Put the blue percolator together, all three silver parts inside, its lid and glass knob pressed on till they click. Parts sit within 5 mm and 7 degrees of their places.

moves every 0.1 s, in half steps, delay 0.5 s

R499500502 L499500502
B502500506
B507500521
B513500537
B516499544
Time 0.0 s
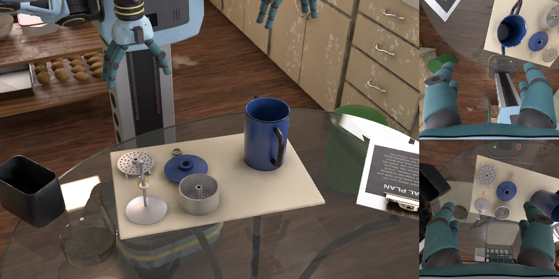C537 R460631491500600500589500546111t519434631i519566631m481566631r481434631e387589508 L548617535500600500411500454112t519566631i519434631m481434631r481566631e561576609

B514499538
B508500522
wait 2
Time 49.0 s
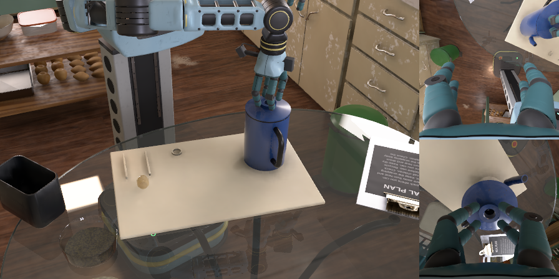C537 R537657509500600500545500589030t518477631i519523631m481523631r481477631e459602506 L569617564500600500418500443112t519566631i519434631m481434631r481566631e570587636

R378552460
R378556460
R380560460e392520475
R380564460
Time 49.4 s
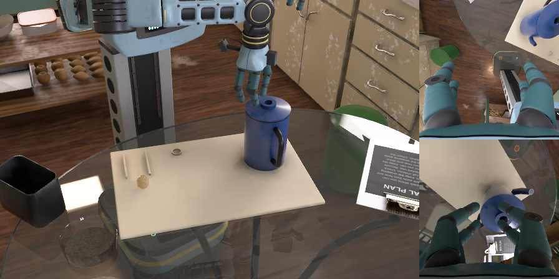C537 R522655504501600500545500589030t518477631i519523631m481523631r481477631e442599497 L569617564500600500418500443112t519566631i519434631m481434631r481566631e570587636

R382566461
R384568462
R386568462
R388568463
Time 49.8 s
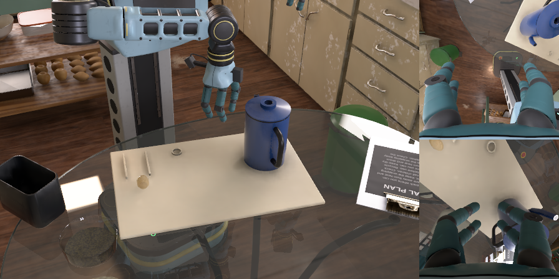C537 R505662498501600500545500589030t518477631i519523631m481523631r481477631e428601491 L569617564500600500418500443112t519566631i519434631m481434631r481566631e570587636

R390570464
R394570465
R407566468
R424558476
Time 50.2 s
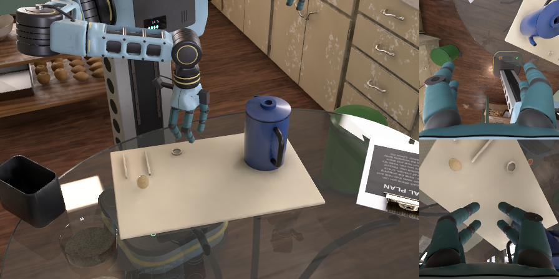C537 R486673491501600500545500589030t518477631i519523631m481523631r481477631e410606489 L569617564500600500418500443112t519566631i519434631m481434631r481566631e570587636

R450538485
hold
hold
hold
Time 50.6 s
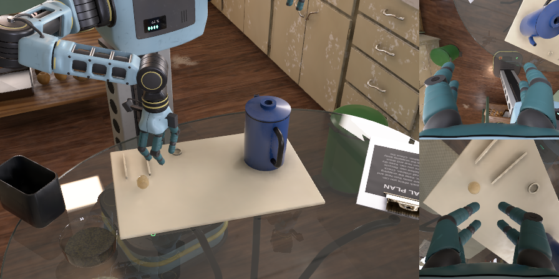C537 R468684484501600500545500589030t518477631i519523631m481523631r481477631e393612491 L569616564500600500418500443112t519566631i519434631m481434631r481566631e570587636

R499500502
hold
hold
Re503494499
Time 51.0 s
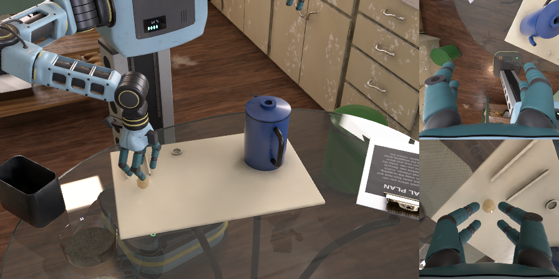C537 R458692481500600500545500589030t518477631i519523631m481523631r481477631e385616493 L569616564500600500418500443112t519566631i519434631m481434631r481566631e570587636

R501498503
hold
hold
R499500502
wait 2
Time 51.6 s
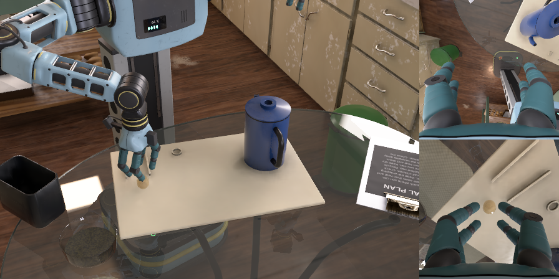C537 R458692481500600500545500589030t518477631i519523631m481523631r481477631e385616493 L569616564500600500418500443112t519566631i519434631m481434631r481566631e570587636

R499520502t500506500i500495500m500496500r500505500
R499540502
R499552502t500506500i500495500m500496500
R500548500t500506500i500495500m500496500r500505500
R498532499t500506500i500495500m500496500r500505500
R499516502t500506500i500495500m500496500
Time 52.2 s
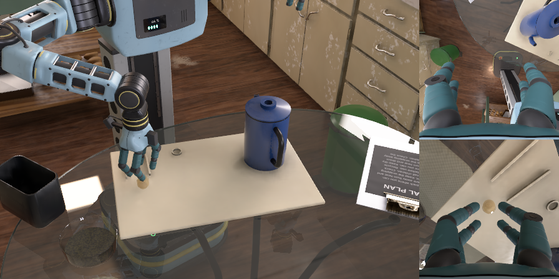C537 R458692481500600500545500589029t518477631i519523631m481523631r481477631e386616493 L569616564500600500418500443112t519566631i519434631m481434631r481566631e570587636

Rt500506500i500495500m500496500r500505500
Rt500506500i500495500m500496500r500505500
Rt500506500i500495500m500496500
Ri500495500m500501500r500505500
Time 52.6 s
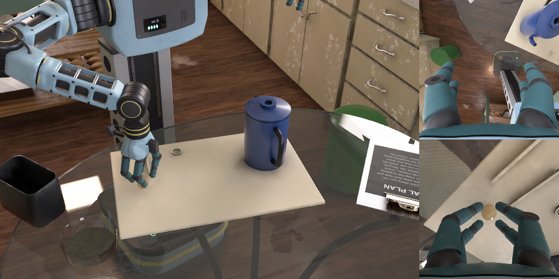C537 R459700481500600500545500589015t518485631i519517631m481518631r481482631e388618492 L569616564500600500418500443112t519566631i519434631m481434631r481566631e570587636

Rt500503499i500497499m500497499r500503499
Rt500504497i500494497m500493497r500506497
Rt500504497
hold
